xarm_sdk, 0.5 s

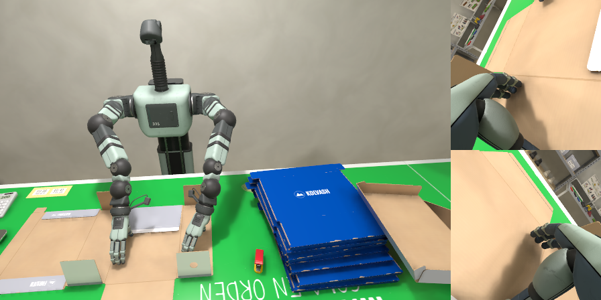R 700 -76 11, 7 1 -100, 100 -1 7, 81, tips 13 -18 98, 17 99 98, 4 100 100, -11 100 97. L 689 156 6, 2 -1 -100, -85 52 -2, 81, tips 14 20 97, 18 -99 98, 3 -100 99, -11 -100 97. Base. Camera 1311 233 766, -85 5 -53, 7 100 -1
right.set_servo_cartesian([699.7, -75.5, 10.6, 175.9, -0.4, 89.5])
right.set_gripper_position(850)
right.move_thumb(12.8, -18.5, 98.5)
right.move_index(17.5, 98.9, 98.1)
right.move_middle(3.9, 99.9, 99.6)
right.move_ring(-10.8, 99.8, 96.5)
left.set_servo_cartesian([688.8, 156.1, 5.8, -178.6, 0.0, -121.7])
left.set_gripper_position(850)
left.move_thumb(13.5, 20.3, 97.4)
left.move_index(18.1, -98.7, 98.2)
left.move_middle(3.5, -99.9, 99.2)
left.move_ring(-10.6, -100.1, 96.6)
base.move(0.0, 0.0, 0.0)

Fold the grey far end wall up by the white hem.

right.set_servo_cartesian([682.1, -75.5, 52.8, 178.4, -0.4, 89.9])
right.move_thumb(12.4, -24.2, 96.1)
right.move_index(17.6, 99.0, 98.9)
right.move_ring(-10.9, 99.8, 96.6)
left.set_servo_cartesian([686.7, 157.2, -4.1, -179.7, -0.3, -121.7])
left.move_thumb(15.9, 16.7, 99.3)
left.move_middle(3.2, -92.8, 102.3)
left.move_ring(-10.7, -100.6, 96.6)
base.move(-0.1, 0.1, 0.0)
